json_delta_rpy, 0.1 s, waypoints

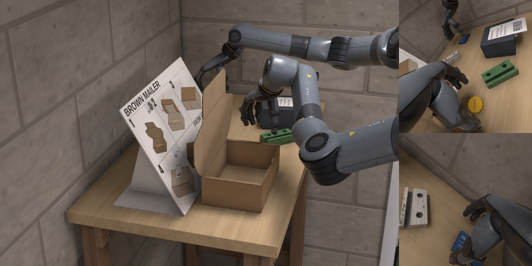R 594 -653 71, -1 8 -100, 99 -17 -2, 77, tips 17 0 124, 28 93 124, 6 94 125, -17 94 121. L 436 -294 107, -8 -3 -100, -53 85 2, 72, tips 17 -3 124, 28 -91 125, 6 -91 125, -17 -91 121. Base. Camera 530 1206 773, 5 -91 -42, -100 -5 -2

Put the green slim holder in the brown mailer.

{"right": {"position": {"x": 2.9, "y": -34.3, "z": -19.4}, "rotation": {"roll": -0.6, "pitch": -0.4, "yaw": -0.9}, "thumb": {"thumb_x": 0.1, "thumb_y": -0.5, "thumb_z": 0.1}, "index": {"index_x": -0.4, "index_y": 0.2, "index_z": 0.0}, "middle": {"middle_x": 0.0, "middle_y": 0.2, "middle_z": 0.0}, "ring": {"ring_x": -0.2, "ring_y": 0.0, "ring_z": 0.0}}, "left": {"position": {"x": -13.7, "y": -53.1, "z": -12.2}, "rotation": {"roll": 0.0, "pitch": -0.1, "yaw": -0.7}, "grip": 0.74, "thumb": {"thumb_x": 0.1, "thumb_y": -0.2, "thumb_z": 0.8}, "index": {"index_x": -0.5, "index_y": -0.1, "index_z": 0.0}, "middle": {"middle_x": 0.0, "middle_y": -0.2, "middle_z": 0.0}, "ring": {"ring_x": -0.4, "ring_y": 0.2, "ring_z": 0.0}}}
